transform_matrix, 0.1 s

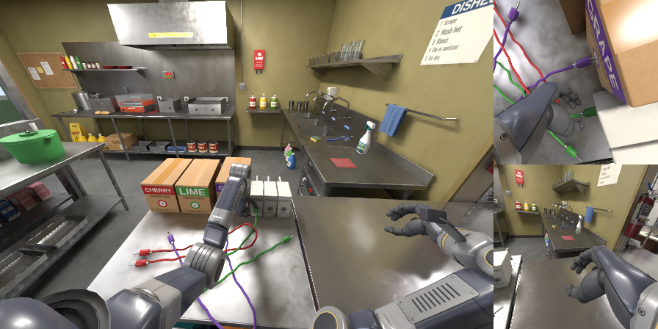R 559 -245 273, 47 38 -80, 87 -37 33, 30, tips 15 24 124, 23 69 126, 6 69 125, -10 40 66, -21 39 60. L 653 193 92, 42 -53 -74, 36 -65 67, 29, tips 14 -25 125, 24 -69 125, 7 -69 126, -10 -41 65, -21 -40 59. Base. Camera 121 30 639, 82 29 -49, 33 -94 0
right matrix: 0.174 0.867 0.467 0.559 0.848 -0.373 0.376 -0.245 0.500 0.331 -0.800 0.273; gripper: 0.030; thumb: 0.015 0.024 0.124; index: 0.023 0.069 0.126; middle: 0.006 0.069 0.125; ring: -0.010 0.040 0.066; little: -0.021 0.039 0.060
left matrix: 0.833 0.361 0.419 0.653 0.548 -0.646 -0.532 0.193 0.078 0.673 -0.736 0.092; gripper: 0.029; thumb: 0.014 -0.025 0.125; index: 0.024 -0.069 0.125; middle: 0.007 -0.069 0.126; ring: -0.010 -0.041 0.065; little: -0.021 -0.040 0.059
base: 0.000 0.000 0.000

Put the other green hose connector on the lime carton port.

right matrix: 0.173 0.867 0.468 0.559 0.848 -0.372 0.376 -0.244 0.500 0.332 -0.799 0.274; index: 0.024 0.069 0.125; little: -0.021 0.039 0.059
left matrix: 0.894 0.239 0.378 0.613 0.418 -0.748 -0.515 0.177 0.160 0.619 -0.769 0.113; thumb: 0.015 -0.025 0.125; ring: -0.010 -0.040 0.066
